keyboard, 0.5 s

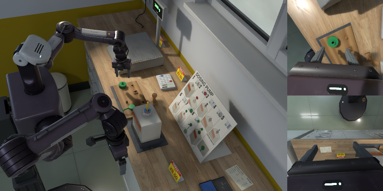R -73 960 638, 0 100 0, -41 0 91, 110. L -93 1216 1422, 6 100 5, 99 -5 -16, 64. Base. Camera 2248, 2 70 71, 100 -3 0

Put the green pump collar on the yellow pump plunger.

L> a4 f35 w9 k3 q7 j3
